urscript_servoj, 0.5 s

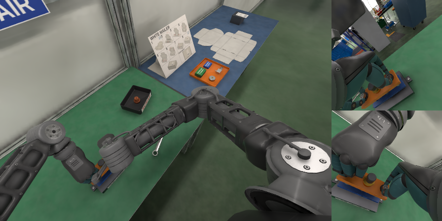R joints 58 33 -76 118 27 -94 81, 486 -55 119, 1 -1 -100, 100 -9 1, 4, tips 15 32 124, 16 59 126, 7 44 63, -10 42 56. L joints 82 14 -96 67 115 -104 -130, 484 54 119, 0 -1 -100, 100 -8 0, 4, tips 17 -33 124, 17 -60 126, 7 -44 63, -10 -42 56. Torso joints 399. Base. Camera 204 -55 700, 35 -43 -83, -78 -63 0
servoj([1.0161, 0.5724, -1.3264, 2.0532, 0.4719, -1.6345, 1.4054]) # right
rq_move(244) # right
set_thumb([0.015, 0.032, 0.124]) # right
set_index([0.016, 0.059, 0.126]) # right
set_middle([0.007, 0.044, 0.063]) # right
set_ring([-0.010, 0.042, 0.056]) # right
servoj([1.4393, 0.2392, -1.6735, 1.1700, 2.0032, -1.8087, -2.2623]) # left
rq_move(246) # left
set_thumb([0.017, -0.033, 0.124]) # left
set_index([0.017, -0.060, 0.126]) # left
set_middle([0.007, -0.044, 0.063]) # left
set_ring([-0.010, -0.042, 0.056]) # left
set_torso([0.399])
set_base([0.000, 0.000, 0.0000])

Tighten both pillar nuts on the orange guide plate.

servoj([1.0511, 0.6952, -1.3446, 2.0868, 0.5978, -1.3313, 1.0729]) # right
rq_move(230) # right
set_thumb([0.015, 0.028, 0.124]) # right
set_index([0.016, 0.064, 0.126]) # right
set_ring([-0.010, 0.041, 0.056]) # right
servoj([1.4161, 0.3422, -1.6355, 1.2463, 2.0707, -1.6451, -1.9497]) # left
rq_move(233) # left
set_thumb([0.017, -0.029, 0.124]) # left
set_index([0.016, -0.064, 0.126]) # left
set_middle([0.007, -0.043, 0.063]) # left
